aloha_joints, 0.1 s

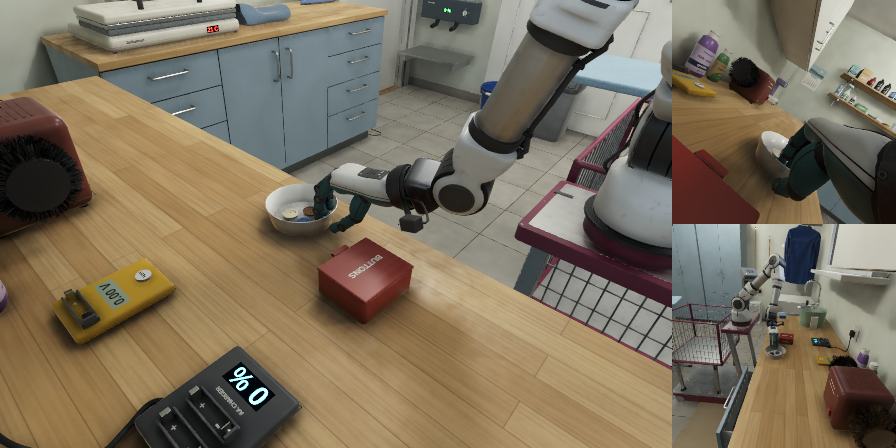R joints 5 38 -34 142 40 -48 16, 604 -486 876, 12 -46 -88, 14 -87 47, 16, tips 15 31 125, 21 61 126, 4 63 125, -12 63 122. Camera 1015 -97 1276, -60 -54 -59, -68 73 2
[0.088, 0.658, -0.588, 2.475, 0.692, -0.832, 0.271, 0.17, 0.015, 0.031, 0.125, 0.021, 0.061, 0.126, 0.004, 0.063, 0.125, -0.012, 0.063, 0.122]

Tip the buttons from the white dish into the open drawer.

[0.098, 0.676, -0.580, 2.469, 0.686, -0.839, 0.286, 0.07, 0.015, 0.036, 0.125, 0.021, 0.055, 0.126, 0.004, 0.058, 0.125, -0.012, 0.062, 0.122]
